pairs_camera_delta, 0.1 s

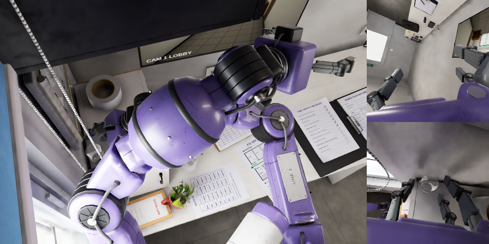R -251 81 967, -65 46 60, -23 -88 42, 71. L 261 -137 640, 70 -27 66, -71 -37 60, 128. Camera 1409, 4 -44 -90

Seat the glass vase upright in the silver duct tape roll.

R: position x=-8 y=+7 z=+11 rotation rx=+0.1 ry=-0.1 rz=+0.1 grip=+1 | L: position x=+0 y=+0 z=+0
